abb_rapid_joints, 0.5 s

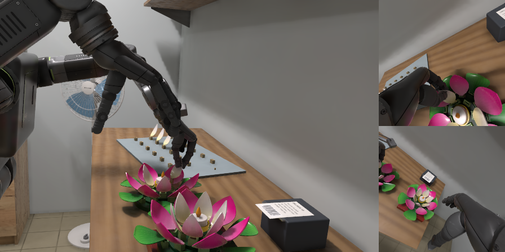R joints 130 99 -83 118 -87 94 -162, 330 -461 303, 0 0 -100, 100 0 0, 96, tips 15 -12 123, 21 106 124, 4 106 125, -13 107 122, -28 104 102. L joints 107 -1 -107 83 75 -83 107, 507 -69 107, -11 -4 -99, -92 -37 12, 0, tips 15 -40 124, 24 -51 125, 6 -51 125, -10 -42 56, -22 -42 50. Torso joints 245. Base. Camera 270 -1016 425, 26 94 -21, 97 -25 6
T_ROB_R: MoveAbsJ [129.6,99.3,-82.7,117.6,-87.4,94.5,-161.7], vmax, fine, tool0;
T_ROB_R: g_MoveTo 96.0;
T_ROB_R: Set_thumb [15.0,-12.1,123.1];
T_ROB_R: Set_index [21.1,105.7,124.2];
T_ROB_R: Set_middle [3.9,106.3,125.3];
T_ROB_R: Set_ring [-12.5,106.7,121.6];
T_ROB_R: Set_little [-28.1,104.4,102.2];
T_ROB_L: MoveAbsJ [107.3,-0.5,-106.9,83.1,75.1,-83.2,107.4], vmax, fine, tool0;
T_ROB_L: g_MoveTo 0.0;
T_ROB_L: Set_thumb [14.9,-40.0,124.1];
T_ROB_L: Set_index [24.2,-51.2,125.1];
T_ROB_L: Set_middle [5.9,-51.4,125.3];
T_ROB_L: Set_ring [-10.0,-42.5,55.9];
T_ROB_L: Set_little [-21.9,-41.9,50.5];
Set_torso [244.6];
Set_base [0.0,0.0,0.0];

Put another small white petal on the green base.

T_ROB_R: MoveAbsJ [129.5,99.4,-82.8,117.5,-87.4,94.4,-161.9], vmax, fine, tool0;
T_ROB_R: Set_thumb [14.9,-12.0,123.1];
T_ROB_L: MoveAbsJ [107.1,-0.5,-107.0,83.3,74.8,-83.1,107.7], vmax, fine, tool0;
T_ROB_L: Set_thumb [16.6,-53.7,118.8];
T_ROB_L: Set_index [22.3,-44.7,122.5];
T_ROB_L: Set_middle [5.8,-45.3,121.4];
T_ROB_L: Set_ring [-10.5,-42.0,56.5];
T_ROB_L: Set_little [-21.5,-42.0,50.3];
